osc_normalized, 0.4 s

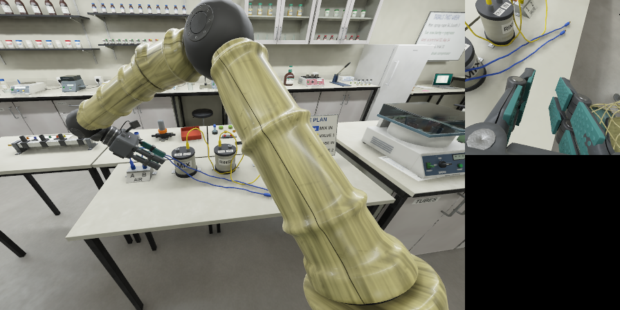R 735 39 244, -5 -72 -69, -100 7 -1, 32. Base. Head -20 32. Camera 134 -31 600, 79 -30 -53, -35 -94 0

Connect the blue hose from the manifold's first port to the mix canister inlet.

[-0.188, -0.443, 0.033, 0.199, -0.048, -0.621, 0.43, 0.000, 0.000, 0.000, 0.000, 0.000]
